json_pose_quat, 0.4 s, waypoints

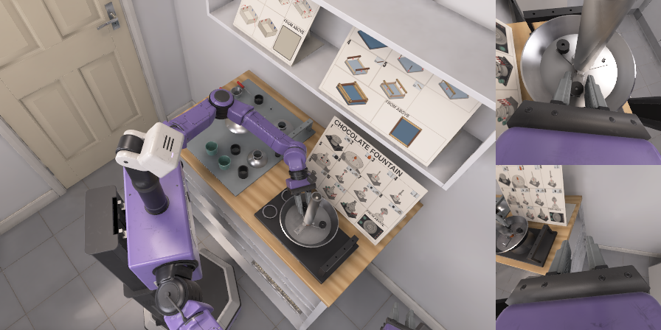R 660 -403 255, 55 64 -54, 76 -65 0, 31. L 532 18 116, 5 -72 -69, -100 -7 0, 28. Base. Camera 199 -490 1325, 12 52 -85, 98 -22 0
{"right": {"position": [0.660, -0.403, 0.255], "rotation": [0.202, -0.796, -0.367, -0.437], "gripper": 0.031}, "left": {"position": [0.532, 0.018, 0.116], "rotation": [0.267, 0.673, -0.628, 0.286], "gripper": 0.028}, "base": [0.000, 0.000, 0.000]}

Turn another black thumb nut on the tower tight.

{"right": {"position": [0.660, -0.404, 0.255]}, "left": {"position": [0.532, 0.038, 0.115]}, "base": [0.000, 0.000, -0.001]}
